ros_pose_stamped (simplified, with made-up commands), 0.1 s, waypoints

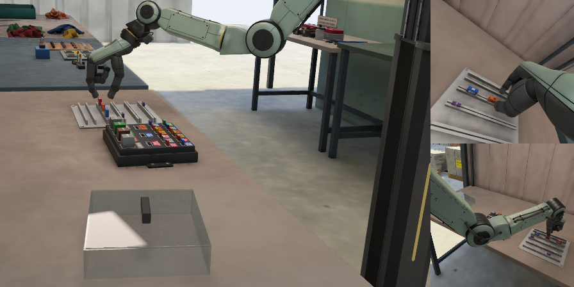R 760 -116 921, 5 1 -100, 98 19 5, 11, tips 19 35 148, 21 78 150, 8 52 89, -13 48 80. Base. Camera 464 1461 1269, -2 -96 -29, -100 1 6
pose: {position: {x: 0.7598, y: -0.1160, z: 0.9205}, orientation: {x: 0.635, y: 0.772, z: 0.020, w: 0.015}}
gripper: {position: 0.0113}
thumb: {thumb_x: 0.0193, thumb_y: 0.0348, thumb_z: 0.1483}
index: {index_x: 0.0208, index_y: 0.0780, index_z: 0.1499}
middle: {middle_x: 0.0083, middle_y: 0.0525, middle_z: 0.0892}
ring: {ring_x: -0.0135, ring_y: 0.0482, ring_z: 0.0797}
base: {forward: 0.0000, left: 0.0000, turn_left: 0.000}

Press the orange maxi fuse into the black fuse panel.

pose: {position: {x: 0.7599, y: -0.1155, z: 0.9204}, orientation: {x: 0.638, y: 0.770, z: 0.022, w: 0.016}}
gripper: {position: 0.0109}
thumb: {thumb_x: 0.0193, thumb_y: 0.0349, thumb_z: 0.1483}
index: {index_x: 0.0208, index_y: 0.0786, index_z: 0.1496}
middle: {middle_x: 0.0082, middle_y: 0.0525, middle_z: 0.0886}
ring: {ring_x: -0.0135, ring_y: 0.0482, ring_z: 0.0798}
